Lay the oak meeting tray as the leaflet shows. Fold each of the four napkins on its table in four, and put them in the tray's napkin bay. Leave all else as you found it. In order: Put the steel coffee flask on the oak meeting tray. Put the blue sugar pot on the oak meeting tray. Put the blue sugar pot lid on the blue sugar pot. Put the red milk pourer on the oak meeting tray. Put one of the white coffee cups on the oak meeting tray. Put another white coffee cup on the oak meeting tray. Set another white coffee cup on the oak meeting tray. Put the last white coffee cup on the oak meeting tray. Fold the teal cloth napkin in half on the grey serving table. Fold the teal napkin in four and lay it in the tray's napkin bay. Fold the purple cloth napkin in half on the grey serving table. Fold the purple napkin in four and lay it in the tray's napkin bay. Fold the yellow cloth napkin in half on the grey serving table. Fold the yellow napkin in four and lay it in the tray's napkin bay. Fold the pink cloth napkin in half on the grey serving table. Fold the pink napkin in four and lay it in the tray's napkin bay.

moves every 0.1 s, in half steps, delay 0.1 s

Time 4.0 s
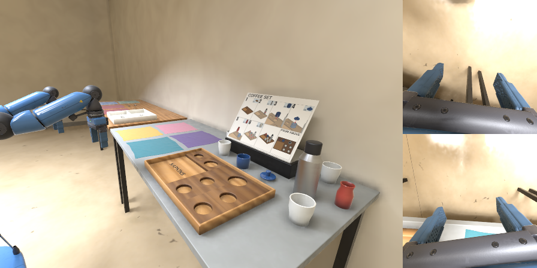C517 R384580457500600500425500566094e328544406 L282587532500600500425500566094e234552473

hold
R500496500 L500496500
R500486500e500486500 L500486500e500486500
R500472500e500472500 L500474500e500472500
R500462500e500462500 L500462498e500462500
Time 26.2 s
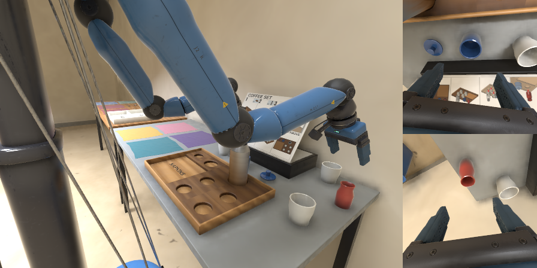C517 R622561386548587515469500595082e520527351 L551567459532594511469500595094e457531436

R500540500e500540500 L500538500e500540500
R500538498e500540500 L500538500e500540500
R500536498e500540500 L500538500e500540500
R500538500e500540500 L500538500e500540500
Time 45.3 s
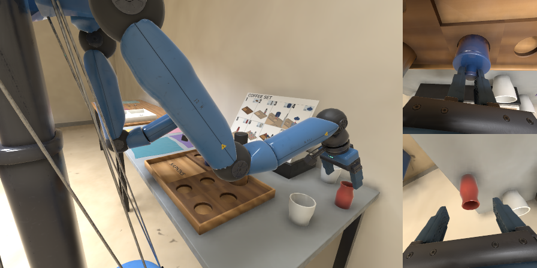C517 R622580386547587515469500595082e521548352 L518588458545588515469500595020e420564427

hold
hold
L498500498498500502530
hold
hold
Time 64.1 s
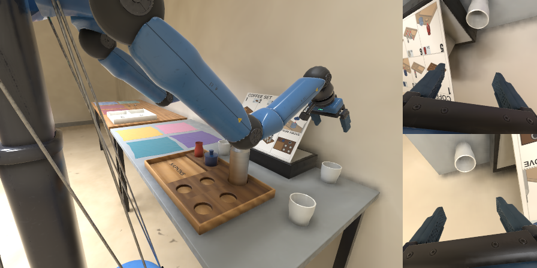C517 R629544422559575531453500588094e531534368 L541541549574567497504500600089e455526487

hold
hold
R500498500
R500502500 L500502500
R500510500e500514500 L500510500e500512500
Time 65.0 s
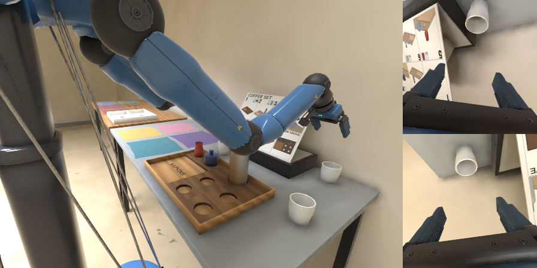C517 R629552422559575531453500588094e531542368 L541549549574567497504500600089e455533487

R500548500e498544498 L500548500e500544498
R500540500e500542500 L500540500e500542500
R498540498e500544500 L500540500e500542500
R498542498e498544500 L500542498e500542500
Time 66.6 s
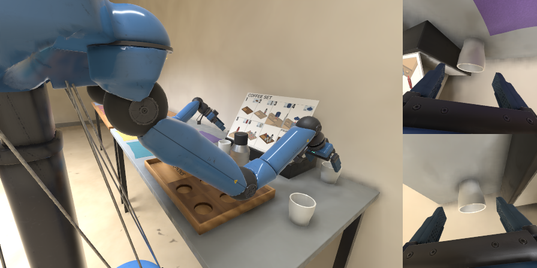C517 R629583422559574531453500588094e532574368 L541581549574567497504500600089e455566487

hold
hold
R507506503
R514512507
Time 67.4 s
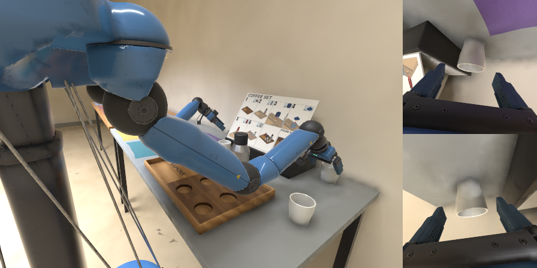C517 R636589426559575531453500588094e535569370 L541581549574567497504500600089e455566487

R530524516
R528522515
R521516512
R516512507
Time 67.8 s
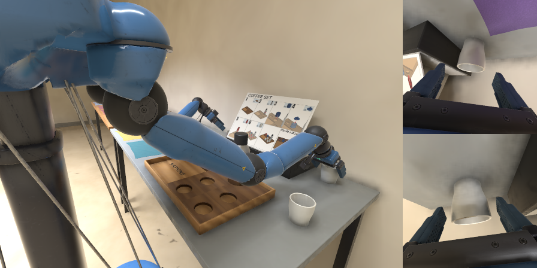C517 R642594429559575531453500588094e539563372 L541581549574567497504500600089e455566487

R509508504
hold
hold
hold
hold
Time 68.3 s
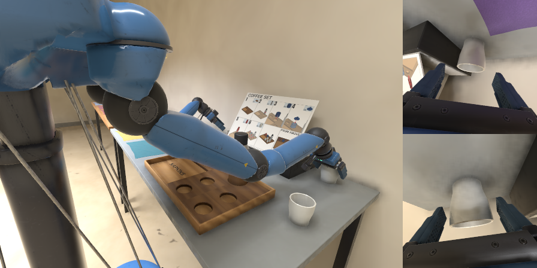C517 R644595429559575531453500588094e540562372 L541581549574567497504500600089e455566487

hold
hold
R498500498
hold
hold
hold
R500498500500500500494
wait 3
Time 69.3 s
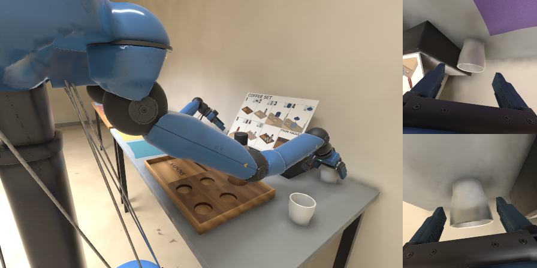C517 R643595429559575531453500588094e539562372 L541581549574567497504500600089e455566487

hold
R500500500
hold
R500500500500500500494
hold
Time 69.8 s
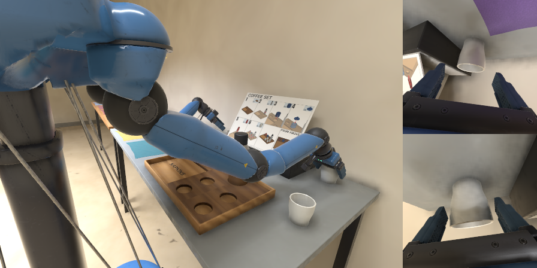C517 R643596429559575531453500588082e540562372 L541581549574567497504500600089e455566487

R500498498500500500494
hold
R500500500500500500494
hold
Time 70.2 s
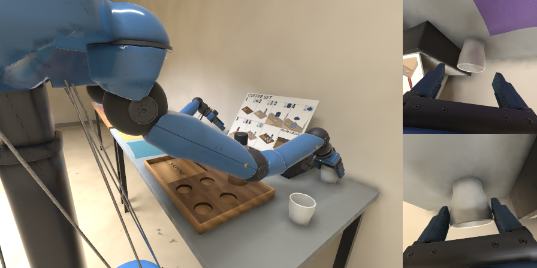C517 R643595429559575531453500588073e540562372 L541581549574567497504500600089e455566487

R498500500500500500494
hold
R500500500500500500494
hold
hold
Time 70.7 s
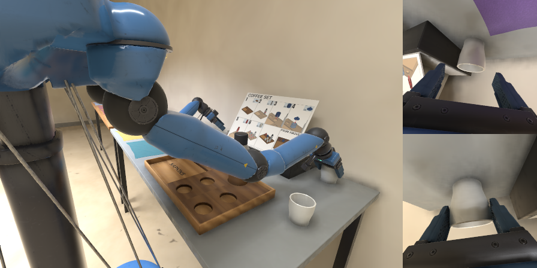C517 R643595429559575531453500588072e539562372 L541581549574567497504500600089e455566487

L507508503500500500497
L515516503500500500496
L523524503
L528528504500500500497
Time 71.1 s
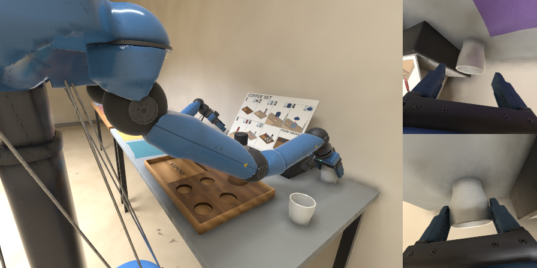C517 R643595429559575531453500588072e539562372 L543584549574567497504500600085e456565487

L529526504
L527522500
L524520499
L525518501
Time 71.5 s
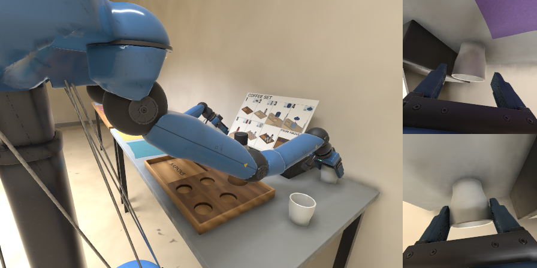C517 R643595429559575531453500588072e539562372 L550590550574567497504500600084e459561488

L524518499
L524516499
L522514499
L518512498
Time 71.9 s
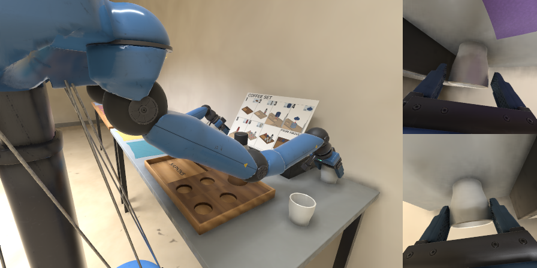C517 R643595429559575531453500588072e539562372 L555594550574567497504500600084e463557488

L510506498
L502502500
hold
hold
hold
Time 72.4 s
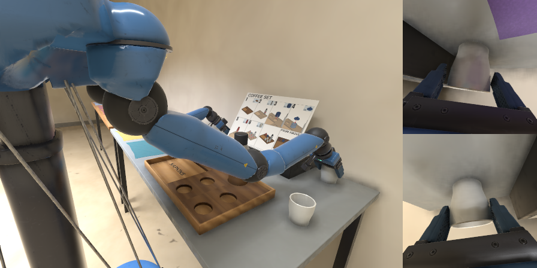C517 R643595429559575531453500588072e539562372 L557595550574567497504500600084e463556489

hold
L500500500500500500494
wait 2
L500498500500500500494
L500498498500500500494
L500500498500500500494
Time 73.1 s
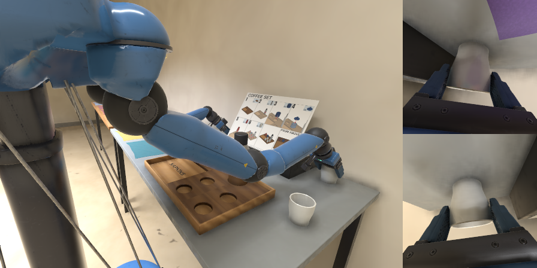C517 R643595429559575531453500588072e539562372 L557595550574567497504500600074e463556489

hold
L500500500500500500494
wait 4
L500498502
hold
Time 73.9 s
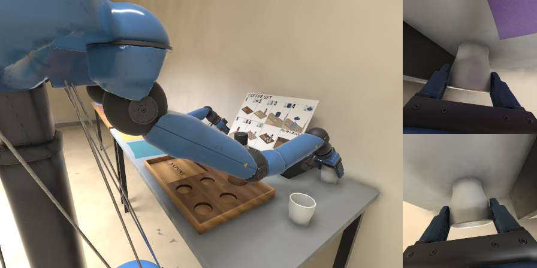C517 R643595429559575531453500588072e539562372 L557595550574567497504500600072e463556488

hold
hold
R500498500 L500496500
R500490500e500494500 L500490500e500494500
R500480500e500484500 L500480500e500482500
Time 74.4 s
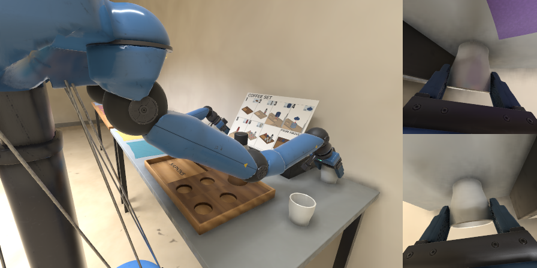C517 R643595429559575531453500588072e539562372 L557595550574567497504500600072e464555489

R500468500e500472500 L500468500e500470500
R498458498e500466500 L498458498e500466498
R498450498e500462500 L498452498e500464498
R498450498e500462500 L498452498e500462500
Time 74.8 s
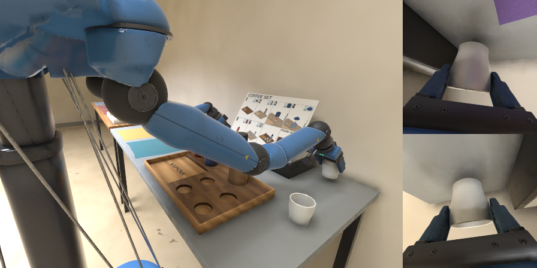C517 R643588429559575531453500588072e540556373 L557587550574567497504500600072e464550489

R500456500e500462500 L500456500e500462500
R500466500e500464500 L500464500e500464500
R500464500e498466498 L500464500e500464498
R498462498e498466498 L498462498e500464498
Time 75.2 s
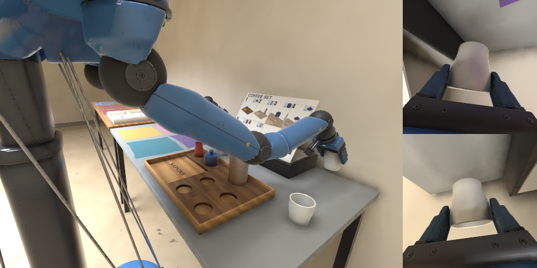C517 R643579429559575531453500588072e540548373 L557578550574567497504500600072e464542489

R498460498e498462498 L498458498e500462498
R498458498e500460500 L498456498e500460500
R500458500e500460500 L500458500e500460500
R500460500e500462500 L500462500e500462500
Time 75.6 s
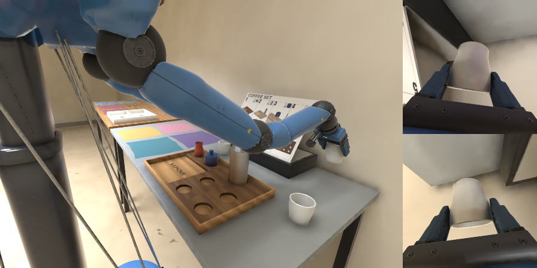C517 R643570429559575531453500588072e540539373 L557569550574567497504500600072e463533489

R500462500e500464498 L500462500e500464500
R500462500e498466498 L498462498e500464498
R498462498e498464498 L498462498e500464498
R498458498e498462498 L498460498e500460500
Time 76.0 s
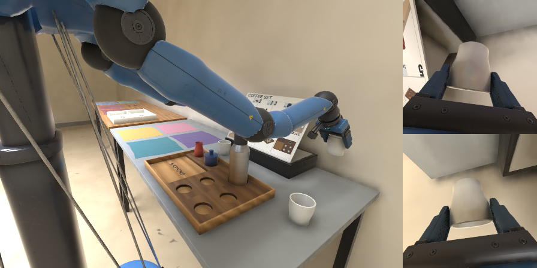C517 R644562430559575531453500588072e540531373 L557561550574567497504500600072e464525489

R498456498e500460500 L500456500e500458500
R500456500e500460500 L500456500e500460500
R500462500e500464500 L498462498e500464500
R500464500e500464498 L498464498e500464498
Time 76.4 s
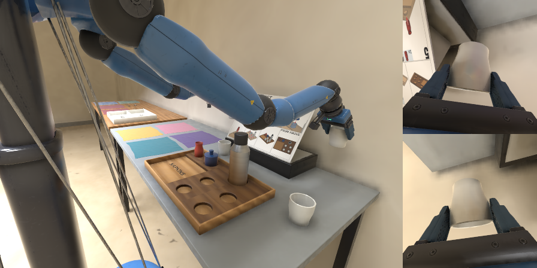C517 R643552429559575531453500588072e540520373 L557552550574567497504500600072e464514489

R498462498e498464498 L500460500e500462500
R498460498e498464498 L500460500e500462500
R500460498e500464500 L498460498e500464500
R500462500e500464500 L498462498e500464500
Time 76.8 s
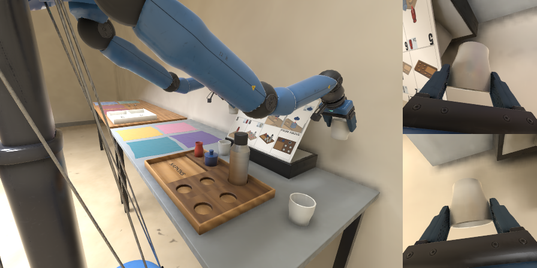C517 R643544429559575531453500588072e540512373 L557543550574567497504500600072e464506489

R500462500e500464498 L498462500e500464500
R498468500e498466498 L500468500e500464500
R498476498e498468498 L500476500e500464498
R498486498e498480498 L500486498e500478498
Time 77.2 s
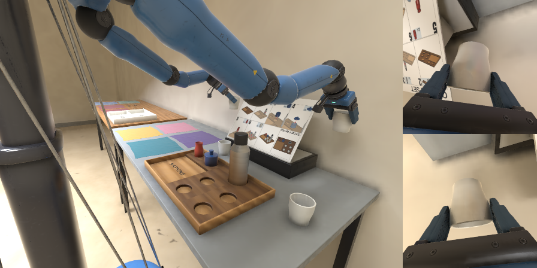C517 R643538430559575531453500588072e540506373 L557537550574567497504500600072e464500489

L498494498
hold
hold
hold
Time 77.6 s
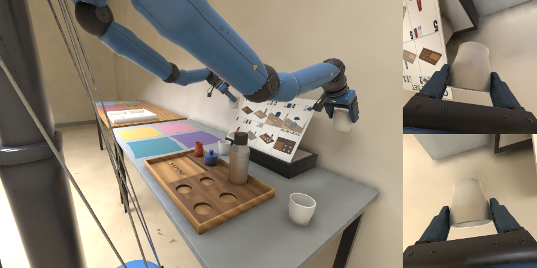C517 R643537429559575531453500588072e539503372 L557536550574567497504500600072e463497489

hold
R491500494
R481504486
R466510477502498500500
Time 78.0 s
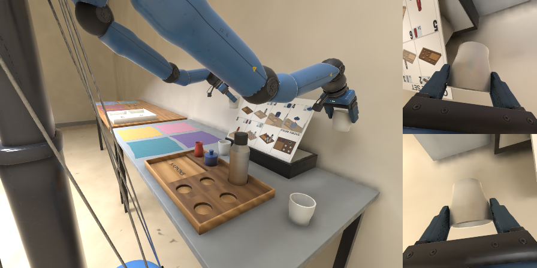C517 R642538429559575531453500588072e539504372 L557536550574567497504500600072e463497489

R454514469502496500500
R443522461500496500500
R433526455500496500500
R426528448500496500500
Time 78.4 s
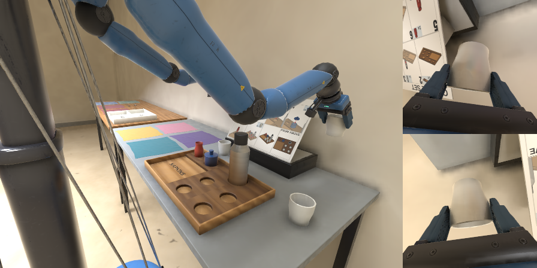C517 R629543420558574533451500587072e527521364 L557536550574567497504500600072e463497489

R423528447500494500500
R421530447500494500500
R421530447500496500500
R421530447500496500500
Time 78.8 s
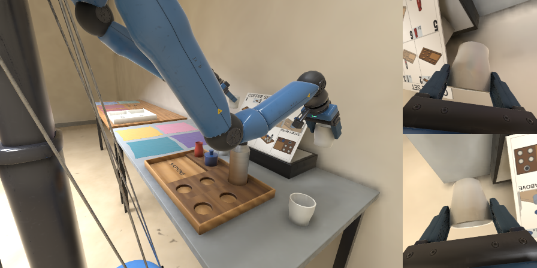C517 R614548410557574535448500585072e516531357 L557536550574567497504500600072e463497489

R424530449500494500500
R422532449
R420532450500496500500
R419532454500494500500
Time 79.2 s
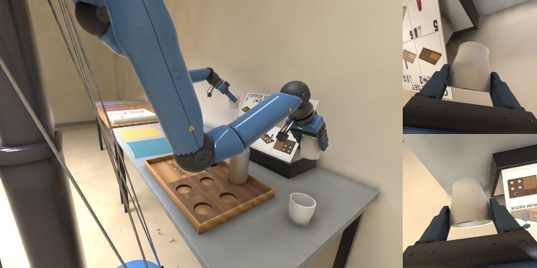C517 R597555399556574537445500583072e499541347 L557536550574567497504500600072e463497489

R417532458500494500500
R413532467500494500500
R411530474500494500500
R408530481500494500500
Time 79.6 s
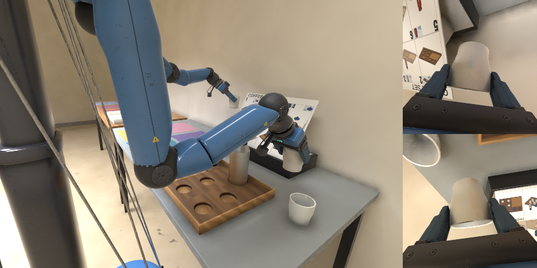C517 R576563390554574540441500580072e475546336 L557536550574567497504500600072e463497489

R409530487500494500500
R409530493500494500500
R406530500500492500500
R406530502500492500500
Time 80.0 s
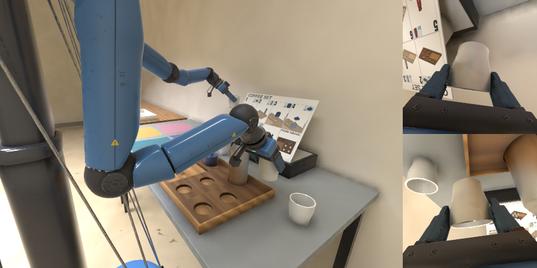C517 R555570388552574542437500577072e456544326 L557536550574567497504500600072e463497489

R407530504500494500500
R411528505500494500500
R419526505500494502500
R438528505500494502500
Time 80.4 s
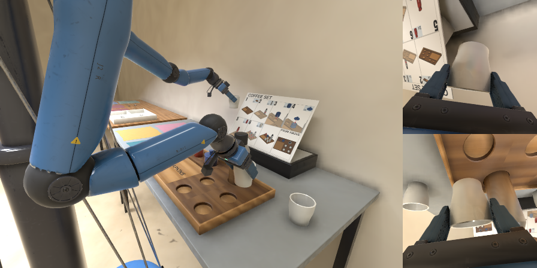C517 R536577389550574544433500575072e445538312 L557536550574567497504500600072e463497489

R456528505
R475532507
R487534507
R493530506
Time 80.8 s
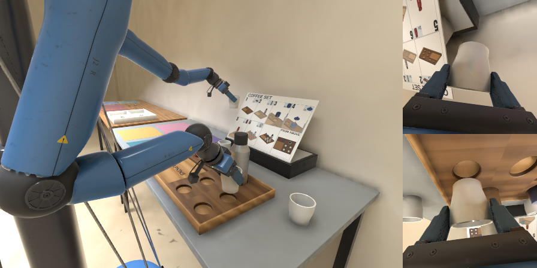C517 R529584391549575545432500573072e445537306 L557536550574567497504500600072e464497489

R495524505
R497512503
hold
hold
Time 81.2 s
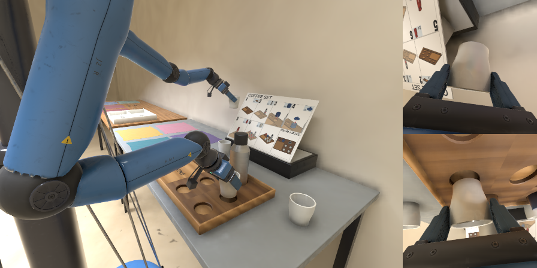C517 R529587392549575545432500573072e446537306 L557536550574567497504500600072e464497489

hold
R502504498
R501510496
R499512496
R497510497
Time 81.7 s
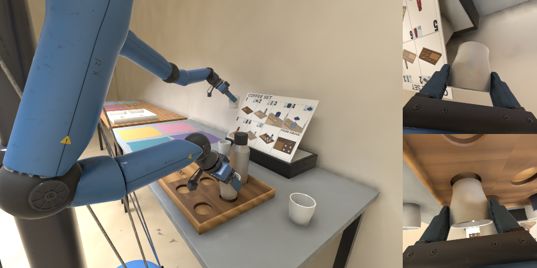C517 R529589391549575545432500574072e446537306 L557536550574567497504500600072e463497489

R500510498
R500510498
R500508500
R500508500
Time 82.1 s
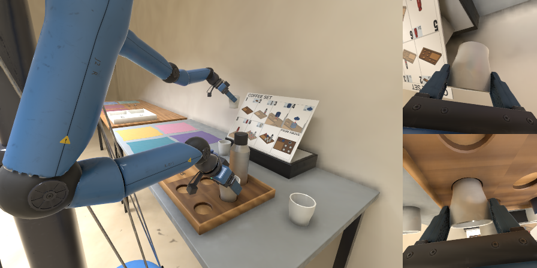C517 R529592391549575545432500573072e446537307 L557536550574567497504500600072e464497489

R500510500
R498508498
R498504498
hold
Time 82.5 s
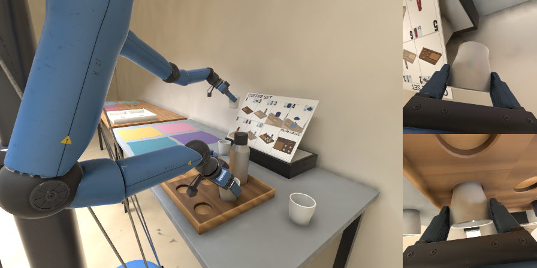C517 R529593391549574545432500574072e446537307 L557536550574567497504500600072e463497489

hold
R500500500500498500522
hold
hold
hold
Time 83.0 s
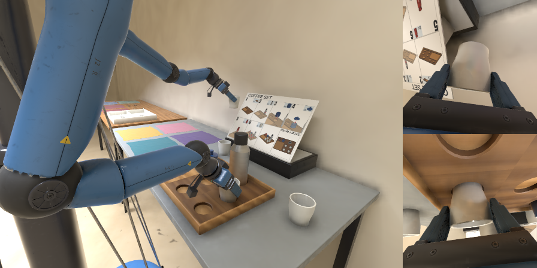C517 R529593391549574546432500573076e446537307 L557536550574567497504500600072e464497489

hold
hold
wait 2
R498488498
R497474497
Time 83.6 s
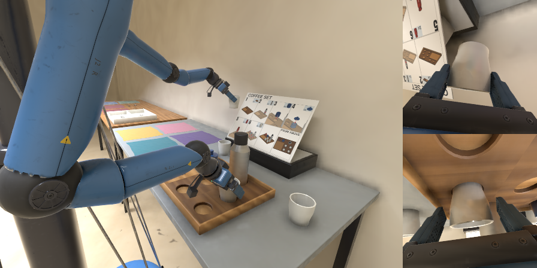C517 R529593391549574546432500573094e445537307 L557536550574567497504500600072e463497489

R495458495
R494446493500502500500
R501442487498504502500
R514444481497506505500
